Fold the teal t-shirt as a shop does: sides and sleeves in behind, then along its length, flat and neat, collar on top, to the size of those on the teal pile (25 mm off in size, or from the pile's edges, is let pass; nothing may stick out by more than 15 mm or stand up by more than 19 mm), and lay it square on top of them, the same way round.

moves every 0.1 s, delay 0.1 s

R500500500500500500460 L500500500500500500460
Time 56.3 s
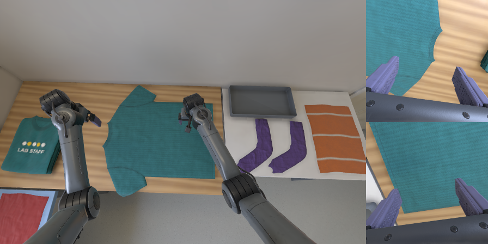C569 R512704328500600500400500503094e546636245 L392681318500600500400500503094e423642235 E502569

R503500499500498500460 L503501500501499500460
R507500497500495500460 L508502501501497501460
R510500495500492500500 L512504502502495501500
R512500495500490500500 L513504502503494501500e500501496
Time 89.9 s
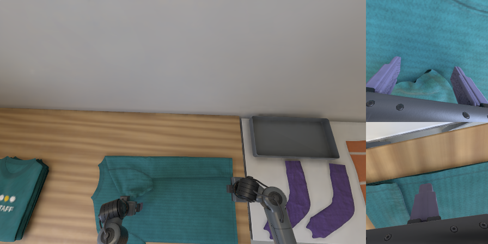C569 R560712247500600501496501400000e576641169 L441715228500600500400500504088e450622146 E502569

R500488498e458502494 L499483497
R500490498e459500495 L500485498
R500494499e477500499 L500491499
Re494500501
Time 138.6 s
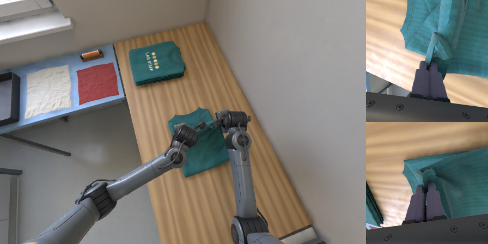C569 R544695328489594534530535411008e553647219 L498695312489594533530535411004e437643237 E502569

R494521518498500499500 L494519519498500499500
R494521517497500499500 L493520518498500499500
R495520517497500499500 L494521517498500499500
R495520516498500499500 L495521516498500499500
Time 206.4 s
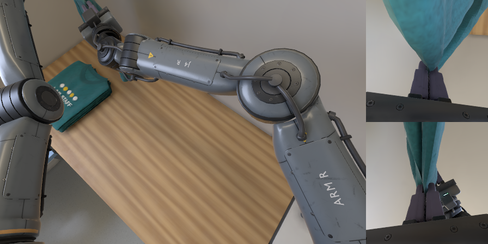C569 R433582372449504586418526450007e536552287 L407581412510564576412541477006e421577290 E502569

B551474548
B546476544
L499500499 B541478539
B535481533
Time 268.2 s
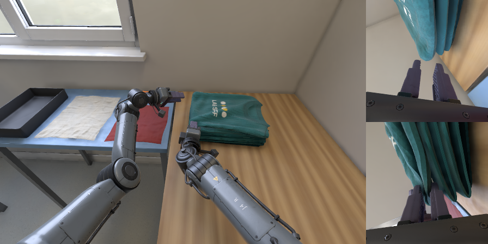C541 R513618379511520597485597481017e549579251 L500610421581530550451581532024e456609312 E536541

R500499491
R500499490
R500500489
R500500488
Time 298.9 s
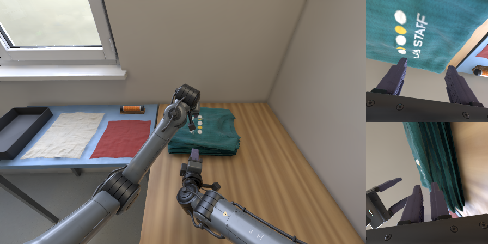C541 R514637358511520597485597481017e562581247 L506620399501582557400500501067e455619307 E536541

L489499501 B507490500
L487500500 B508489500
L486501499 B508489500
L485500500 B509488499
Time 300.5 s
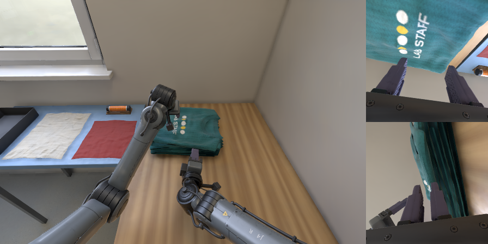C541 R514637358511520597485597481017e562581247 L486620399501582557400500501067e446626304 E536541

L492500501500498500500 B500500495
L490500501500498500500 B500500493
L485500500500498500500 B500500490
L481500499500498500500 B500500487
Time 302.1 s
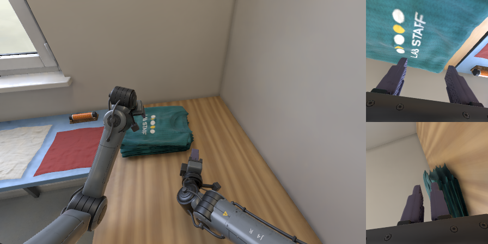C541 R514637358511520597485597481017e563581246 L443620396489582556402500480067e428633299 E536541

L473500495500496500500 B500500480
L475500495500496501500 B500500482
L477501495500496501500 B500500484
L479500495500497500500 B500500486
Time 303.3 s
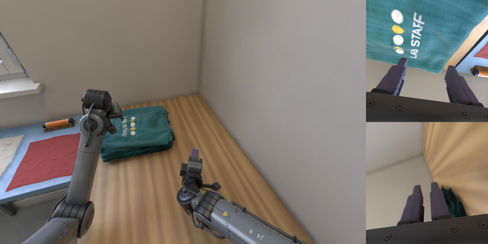C541 R514637358511520597485597481017e562581247 L423620391483582554405500470067e420635295 E536541

R500500500500500500540
R500500500500500500540
R500500500500500500540
R500500500500500500540
R500500500500500500540
R500500500500500500540
R500500500500500500540
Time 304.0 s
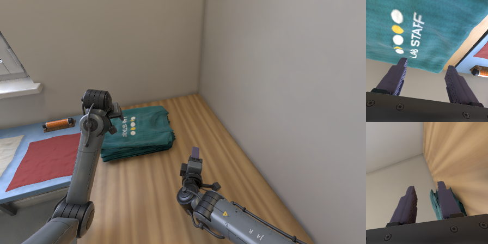C541 R514637358511520597485597481045e562581247 L423620391483582554405500470067e420635295 E536541

R500500500500500500540
R500500500500500500537
hold
hold
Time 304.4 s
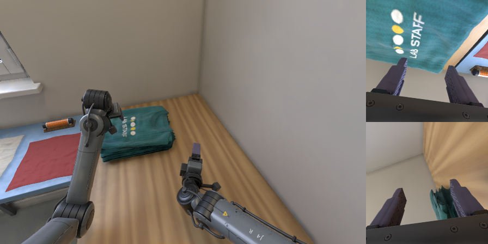C541 R514637358511520597485597481092e562581247 L423620391483582554405500470067e420635295 E536541

hold
hold
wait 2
Le508502500
Le514502500
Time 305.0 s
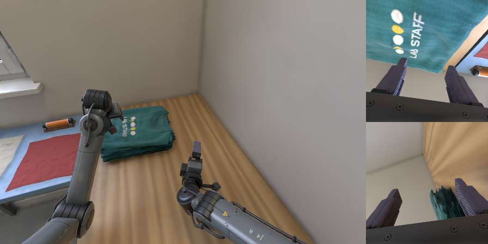C541 R514637358511520597485597481093e562581247 L423620391483582554405500470067e420635295 E536541

Le515501501
Le515500503
Le515499504
Le516498504
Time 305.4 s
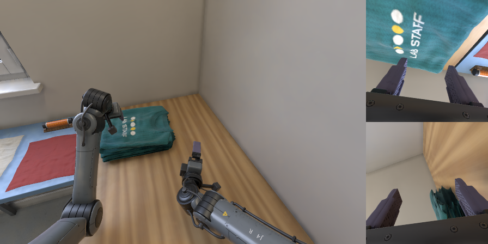C541 R514637358511520597485597481093e562581247 L423620391483582554405500470067e428636296 E536541

Le516496505
Le516495506
Le515494507
Le516493507
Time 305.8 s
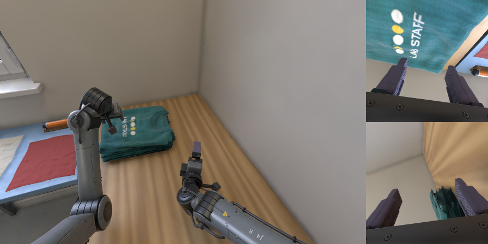C541 R514637358511520597485597481093e562581247 L423620391483582554405500470067e433634297 E536541

Le517491508
Le518489509
Le518488509
Le519487509
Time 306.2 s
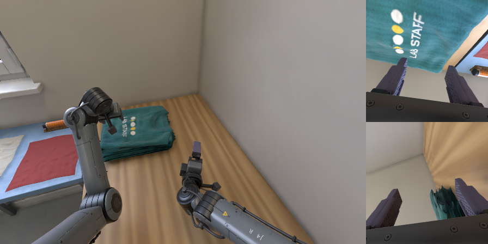C541 R514637358511520597485597481093e562581247 L423620391483582555405500470067e443629302 E536541

Le517487508
hold
hold
hold
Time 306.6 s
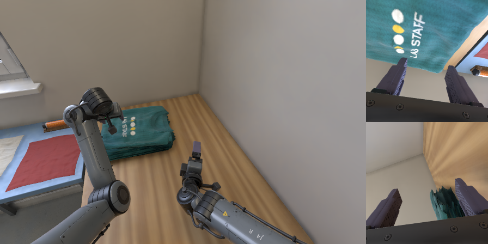C541 R514637358511520597485597481093e562581247 L423620391483582555405500470067e447626304 E536541

hold
hold
L505500499500500500473
L511500497499501500500
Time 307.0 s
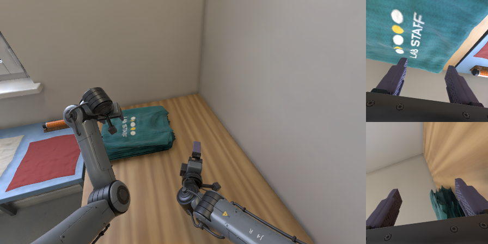C541 R514637358511520597485597481093e562581247 L424620391483582554405500470067e447626303 E536541

L515501496e505505495
L517501496499501500500e502508493
L518502496499502500500e501508492
L520502496e502508492
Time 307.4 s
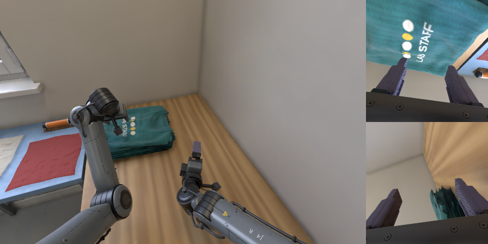C541 R514637358511520597485597481093e562581247 L431621389484583553404499472067e449629301 E536541

L521503496499502499500e502508492
L523503495499502499500e502508492
L524504495499502500500e501508492
L525504496499502500500e501507493
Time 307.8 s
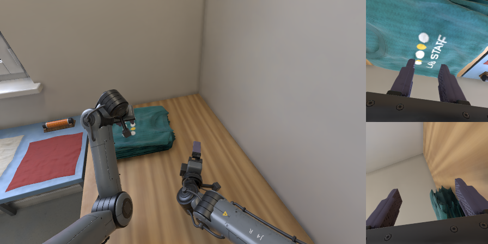C541 R514637358511520597485597481093e562581247 L441622387486584552403500475040e450632298 E536541

L525505496499502499500
L526505497499503499500
L528505497498503500500
L528506497497502500500
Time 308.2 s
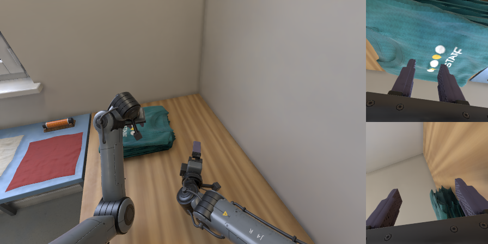C541 R514637358511520597485597481093e562581247 L451624386488585551402500478040e451633296 E536541

L528506498497502499500
L528507498497503499500
L527508498497503499500
L523509498498502499500
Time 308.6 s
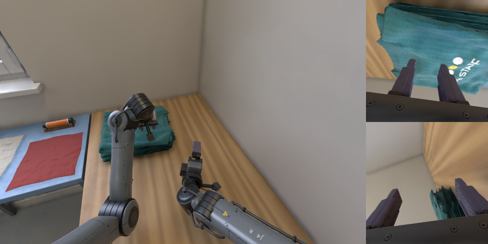C541 R514637358511520597485597481093e562581247 L465627385491588547402500482040e456633295 E536541

L519509499498502500500
L514510499497502500500
L510511500497501499500
L507512500498501499500
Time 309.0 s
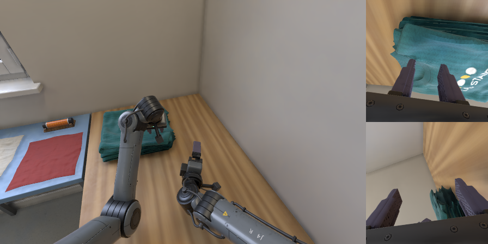C541 R514637358511520597485597481093e562581247 L472632384493589544401500484040e457633295 E536541

L505514500498500500500
L503513500498500500500
L501507500
L500502500
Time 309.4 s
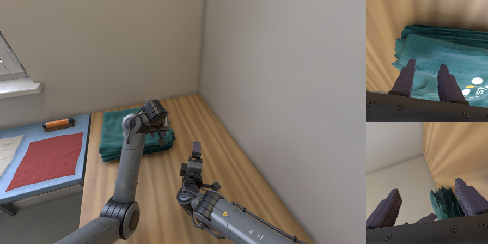C541 R514637358511520597485597481093e562581247 L474637384493591542401499485040e455633294 E536541

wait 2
L500503500
L500506499
L500509499
L500510500
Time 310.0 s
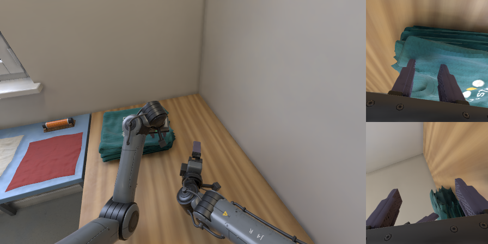C541 R514636358511520597485597481093e562581247 L474638384493591542401500485040e455634294 E536541

L500510500
L500508500
L500507500
L500505500
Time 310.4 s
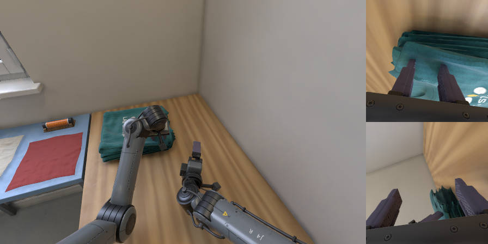C541 R514637358511520597485597481093e562581247 L474643384493590542401500485040e452636293 E536541

L500504500
hold
L500501501
L500501502
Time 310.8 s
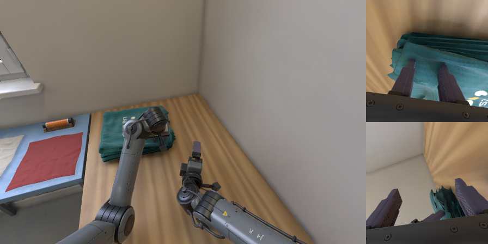C541 R514637358511520597485597481093e562581247 L474644384493590542401500485040e452636292 E536541

L500501504
L500500504
L500500505
L501500505
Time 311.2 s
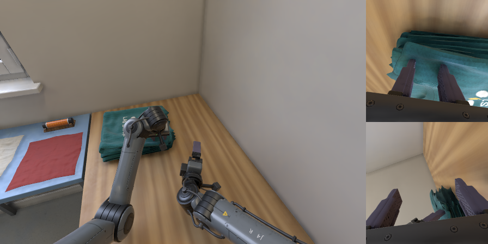C541 R514637358511520597485597481093e562581247 L474644385493591542401500485040e451636294 E536541

L501500505
L500501504
L500500504
L500500503
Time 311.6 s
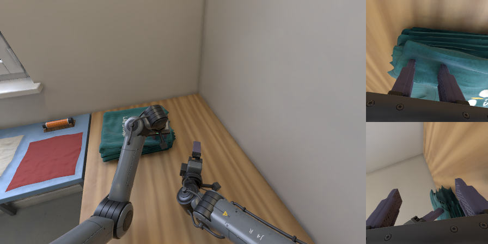C541 R514637358511520597485597481093e562581247 L474644388493591542401500485040e450634295 E536541

L500500502
hold
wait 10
L500500501
L500499502
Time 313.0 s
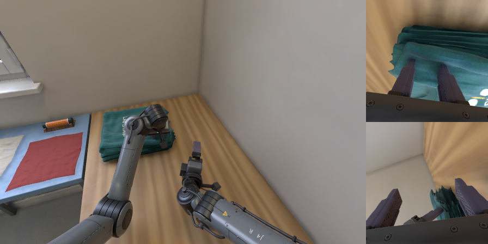C541 R514637358511520597485597481093e562581247 L474644388493591542401500485040e450634296 E536541

L500499503
L499499504
L499499504
L500498503
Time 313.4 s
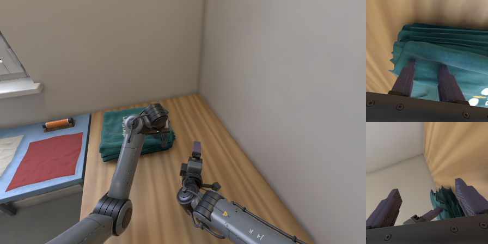C541 R514637358511520597485597481093e562581247 L474644390493591542401500485040e449633297 E536541

L500498502
L499497501
L499494500
L500491500e508494503
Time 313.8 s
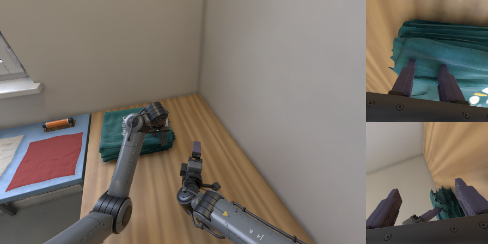C541 R514637358511520597485597481093e562581247 L473642390493591542401500485040e450632298 E536541

L501488500e510493504
L500485500e509494503
L498482499500499500500e507495502
L495480498501497500500e506495502
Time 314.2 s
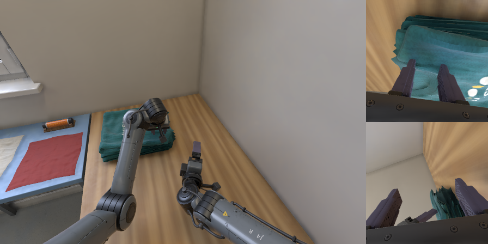C541 R514637358511520597485597481093e562581247 L473638390493590542401500485040e453630299 E536541

L495479498502497500500
L495479498502498500500
L495480498502498501500
L496483499502497501500
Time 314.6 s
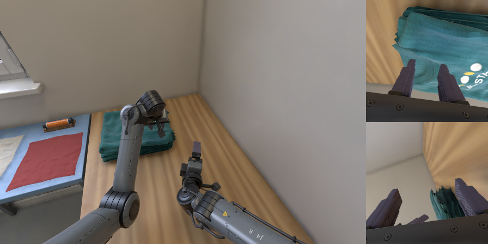C541 R514637358511520597485597481093e562581247 L471627389492589544402500481040e456628300 E536541

L496486499
L497489499501499500500
L499494499e497501501
hold
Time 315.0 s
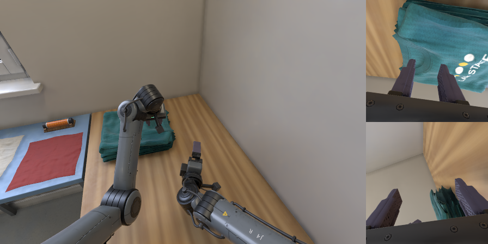C541 R514637358511520597485597481093e562581247 L470622389490588546402500478040e456627301 E536541

hold
hold
hold
hold
L500500500500499500500
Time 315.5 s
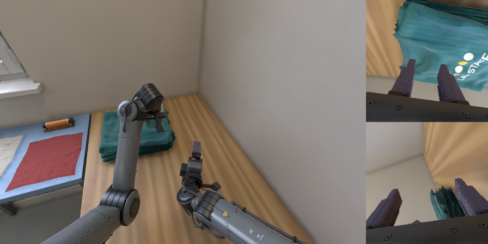C541 R514637358511520597485597481093e562581247 L470622389490588546402500478040e456627301 E536541

R500501500e499498500 Le498498499
Re497496501 L500501500500500500500e497496498
Re496495501 Le496494497
Re495494501 Le494493496
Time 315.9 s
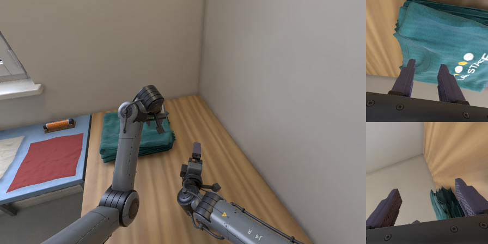C541 R514639358511520597485597481093e562583247 L470624389490588546403500478040e455628300 E536541

Re493493501 Le492491495
Re492492501 Le491489495
Re492492501 Le491489495
Re492492500 Le491488495
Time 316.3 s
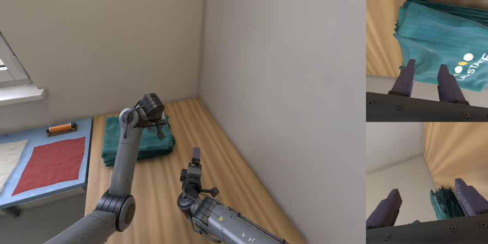C541 R514648358511520597485597481093e558587248 L470633389489588546403500478040e451632298 E536541

Re492492500 Le490488495
Re492493500 L500500500e490488496
Re493494500 Le491488497
Re493495499 L500499500e493489497
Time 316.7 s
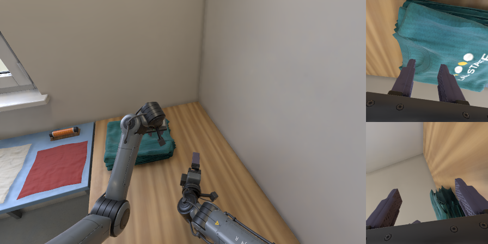C541 R514656358511520597485597481093e555592247 L470641389490588546403500478040e447634296 E536541

R500499500e495496499 Le494492498
Re496496500
hold
hold
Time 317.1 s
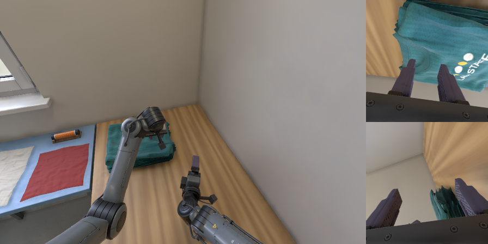C541 R514660358511520597485597481093e553595247 L470645389490588546403500478040e445636295 E536541

hold
hold
R501500497500499500500 L501499499501497498486
R501500493500498500500e509499498 L502499497501494497500
R502500491500497500500e513499496 L503500495501492496500
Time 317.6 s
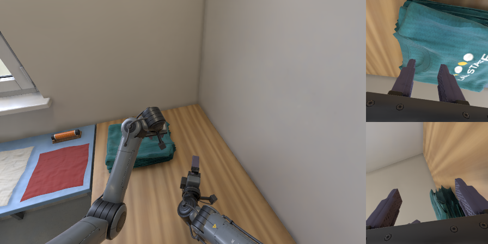C541 R514660357510520597485597481093e555594247 L470644388490588546403502475040e445636294 E536541

R502500490500496500500e513498497 L504501495502492495500
R502499490500496500500e513498498 L504501495502491495500
R502499489500496500500e514497497 L504501494502490495500
R502500487500495500500e516498495 L504501494502489494500
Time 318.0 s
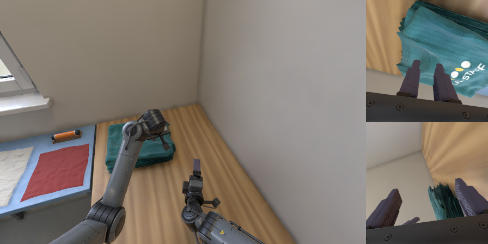C541 R515660353505521598486597480093e559594246 L471645387490588547407509464026e444638293 E536541

R502500486500495500500e517499493 L504501494503489493500
R502500485500495500500e517502493 L504502494503488493500
R502500485500495500500e517503493 L503502494503487493500
R502500485500495500500e517504492 L504502494503487493500
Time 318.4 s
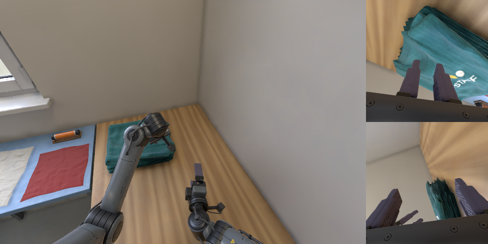C541 R516660346497521598488597479093e568594242 L473646384490587549418521447026e442640290 E536541

R503500486501495500500e516504491 L504503494503487492500
R502500486500495500500e516505490 L504503494503486492500
R502500486500495500500e517506489 L504503494503485492500
R502499487500495500500e515504490 L504503495503485492500
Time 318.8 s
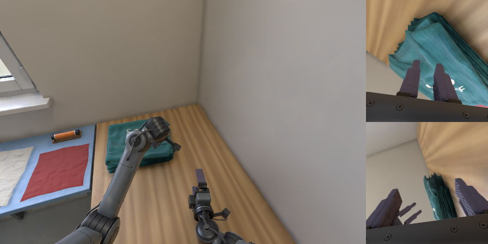C541 R517660341491521597490597478093e574595239 L475647381490586551432531434026e439642288 E536541

R502500487500495500500e513501492 L504504495503485491500
R502500488501496501500e511502492 L504504495503485491500
R501501489500496500500e510503493 L504505495503485492500
R500500491500497500500e509504492 L504505496503485492500
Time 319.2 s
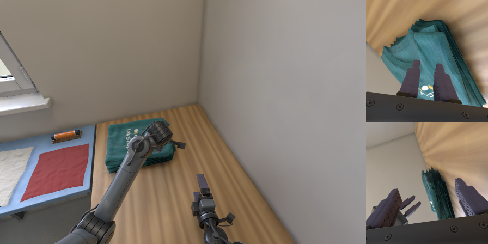C541 R518660334483521596491597478093e581597235 L477648379489585552456543421026e435643287 E536541

R501499494500498500500e508504493 L504506496503485492500
R501500496500498500500 L503508496504485492500
L503509496504486492500
L503508497503486492500
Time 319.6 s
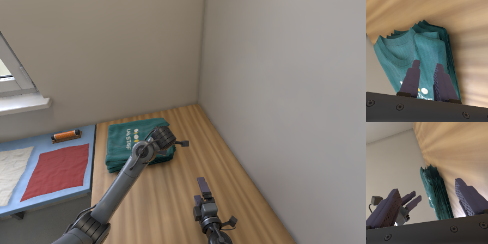C541 R518659332480521596492597477093e583597233 L478651377487583554478550416026e431643287 E536541

L503508497503486492500
L502509498503486492500
L501509498503487492500
L501508499502490494500
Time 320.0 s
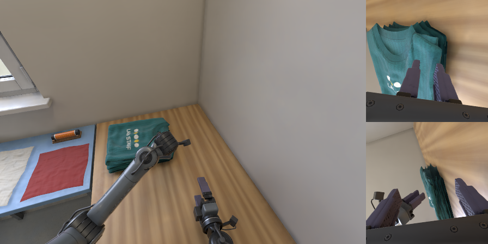C541 R518659332480521596492597477093e583597233 L480655376485582555506556417026e426642287 E536541

L501507500501493496500
L500507501501496498500
L500507501501498499500
L500507500500498499500
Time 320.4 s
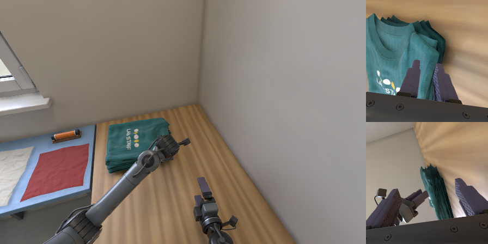C541 R518659332480521596492597477093e583597233 L480658376485582555517557420026e425642287 E536541

L500506500500499499500
R500500500 L500506501501499499500
L499506501501498499500
L499506501
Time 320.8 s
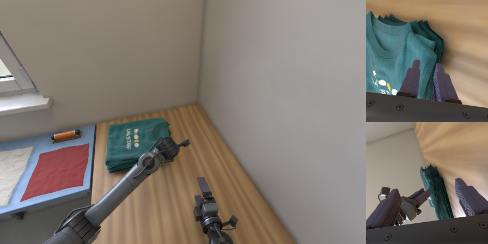C541 R518659332480521596492597477093e583597233 L480661376485582555519558420026e424642287 E536541

L500505501500499499500
L500505501
L500504501500499500500
hold
